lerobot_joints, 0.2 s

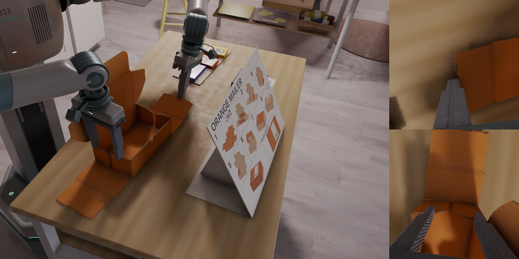R joints 95 30 -92 101 -84 86 -28, 596 -96 88, -1 7 -100, -99 -16 0, 72. L joints 87 59 -90 113 -84 80 -117, 538 288 34, -3 -20 -98, 17 -97 19, 0. Torso joints 658. Base. Camera 1172 -490 768, -44 60 -67, 78 63 6
{"right_j1.pos": 95.1, "right_j2.pos": 29.6, "right_j3.pos": -92.0, "right_j4.pos": 100.7, "right_j5.pos": -83.6, "right_j6.pos": 86.2, "right_j7.pos": -28.2, "right_grip.pos": 57, "left_j1.pos": 86.8, "left_j2.pos": 58.9, "left_j3.pos": -89.6, "left_j4.pos": 112.5, "left_j5.pos": -84.2, "left_j6.pos": 80.3, "left_j7.pos": -117.3, "left_grip.pos": 0, "t1.pos": 657.6, "forward.pos": 0.0, "left.pos": 0.0, "turn_left.pos": 0.0}

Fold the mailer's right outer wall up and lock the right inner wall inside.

{"right_j1.pos": 93.9, "right_j2.pos": 29.7, "right_j3.pos": -92.9, "right_j4.pos": 101.3, "right_j5.pos": -85.1, "right_j6.pos": 84.8, "right_j7.pos": -27.6, "right_grip.pos": 57, "left_j1.pos": 82.4, "left_j2.pos": 62.8, "left_j3.pos": -85.8, "left_j4.pos": 110.1, "left_j5.pos": -76.1, "left_j6.pos": 72.1, "left_j7.pos": -126.9, "left_grip.pos": 0, "t1.pos": 656.3, "forward.pos": -0.1, "left.pos": -0.1, "turn_left.pos": 0.0}
